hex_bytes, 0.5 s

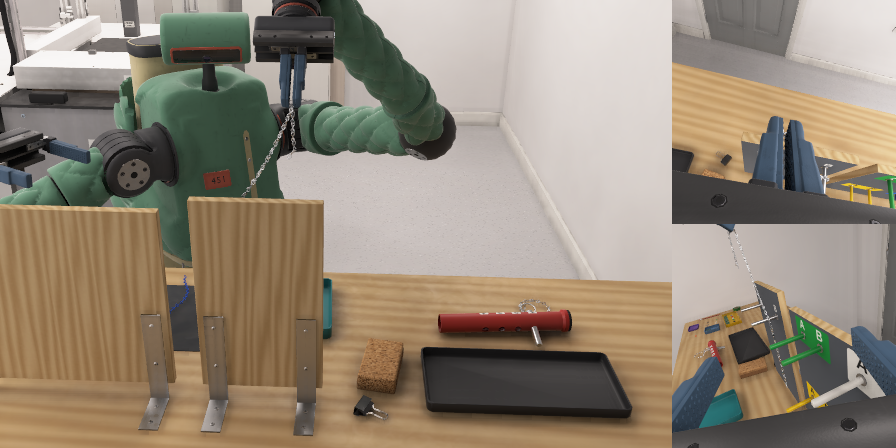R -420 407 1010, 91 7 -41, -41 -4 -91, 110. L -57 275 949, -2 63 -78, -100 0 2, 4. Camera 764, 1 44 90, 100 -1 0

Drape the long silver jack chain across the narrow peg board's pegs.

8007FF80480180080000053B497A4C8068327FDFFF
